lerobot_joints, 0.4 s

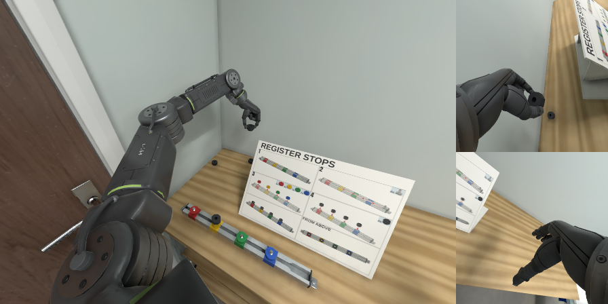R joints 155 74 -126 125 -89 78 -132, 436 -295 312, 0 0 -100, 100 0 0, 81, tips 13 -10 103, 18 89 104, 3 90 105, -11 90 102, -24 88 86. L joints 108 57 -96 55 116 -74 -40, 606 422 268, 0 0 -100, -79 62 0, 16, tips 13 -18 104, 12 -57 105, 5 -37 53, -8 -34 48, -18 -34 44. Torso joints 681. Base. Camera 115 63 549, 58 59 -57, 71 -70 0
{"right_j1.pos": 154.9, "right_j2.pos": 74.4, "right_j3.pos": -126.4, "right_j4.pos": 124.5, "right_j5.pos": -89.3, "right_j6.pos": 78.2, "right_j7.pos": -132.3, "right_grip.pos": 100, "right_thumb_x.pos": 12.6, "right_thumb_y.pos": -10.4, "right_thumb_z.pos": 103.3, "right_index_x.pos": 17.7, "right_index_y.pos": 89.0, "right_index_z.pos": 104.3, "right_middle_x.pos": 3.3, "right_middle_y.pos": 89.6, "right_middle_z.pos": 105.3, "right_ring_x.pos": -10.5, "right_ring_y.pos": 89.9, "right_ring_z.pos": 102.2, "right_little_x.pos": -23.7, "right_little_y.pos": 87.8, "right_little_z.pos": 85.8, "left_j1.pos": 108.2, "left_j2.pos": 57.1, "left_j3.pos": -95.9, "left_j4.pos": 55.4, "left_j5.pos": 116.5, "left_j6.pos": -74.4, "left_j7.pos": -40.5, "left_grip.pos": 20, "left_thumb_x.pos": 12.8, "left_thumb_y.pos": -18.0, "left_thumb_z.pos": 104.5, "left_index_x.pos": 12.4, "left_index_y.pos": -57.0, "left_index_z.pos": 105.4, "left_middle_x.pos": 5.4, "left_middle_y.pos": -37.3, "left_middle_z.pos": 52.9, "left_ring_x.pos": -8.2, "left_ring_y.pos": -34.0, "left_ring_z.pos": 48.0, "left_little_x.pos": -18.0, "left_little_y.pos": -33.7, "left_little_z.pos": 43.5, "t1.pos": 680.7, "forward.pos": 0.0, "left.pos": 0.0, "turn_left.pos": 0.0}

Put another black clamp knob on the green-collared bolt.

{"right_j1.pos": 155.0, "right_j2.pos": 74.3, "right_j3.pos": -126.4, "right_j4.pos": 124.4, "right_j5.pos": -89.2, "right_j6.pos": 78.2, "right_j7.pos": -132.3, "right_grip.pos": 100, "right_thumb_x.pos": 12.5, "right_thumb_y.pos": -10.3, "right_thumb_z.pos": 103.3, "right_index_x.pos": 17.8, "right_index_y.pos": 89.0, "right_index_z.pos": 104.3, "right_middle_x.pos": 3.3, "right_middle_y.pos": 89.6, "right_middle_z.pos": 105.3, "right_ring_x.pos": -10.6, "right_ring_y.pos": 89.9, "right_ring_z.pos": 102.2, "right_little_x.pos": -23.7, "right_little_y.pos": 87.8, "right_little_z.pos": 85.8, "left_j1.pos": 125.0, "left_j2.pos": 52.4, "left_j3.pos": -109.5, "left_j4.pos": 61.3, "left_j5.pos": 129.4, "left_j6.pos": -80.2, "left_j7.pos": -42.5, "left_grip.pos": 1, "left_thumb_x.pos": 13.7, "left_thumb_y.pos": -31.5, "left_thumb_z.pos": 101.6, "left_index_x.pos": 14.1, "left_index_y.pos": -44.8, "left_index_z.pos": 102.3, "left_middle_x.pos": 5.4, "left_middle_y.pos": -36.8, "left_middle_z.pos": 53.2, "left_ring_x.pos": -8.3, "left_ring_y.pos": -33.7, "left_ring_z.pos": 48.5, "left_little_x.pos": -17.7, "left_little_y.pos": -33.8, "left_little_z.pos": 43.5, "t1.pos": 679.8, "forward.pos": 0.0, "left.pos": 0.0, "turn_left.pos": 0.0}
